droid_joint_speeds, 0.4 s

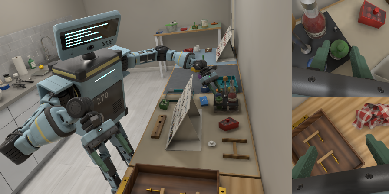R joints 82 70 -51 109 -117 86 43, 518 -438 1199, 63 -13 -77, -19 -98 1, 90. L joints 83 69 -86 80 -75 37 -28, 577 458 995, 61 -32 -72, -46 -89 0, 38. Torso joints 511. Base. Camera 960 -802 1682, -54 71 -45, 84 52 -17

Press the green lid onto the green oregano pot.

[0.00, 0.00, 0.00, -0.01, 0.00, 0.00, 0.00, 0.18, 0.04, 0.37, 0.20, -0.03, 0.33, 0.36, -0.42, 0.12, 0.000, 0.000, 0.000, 0.000]
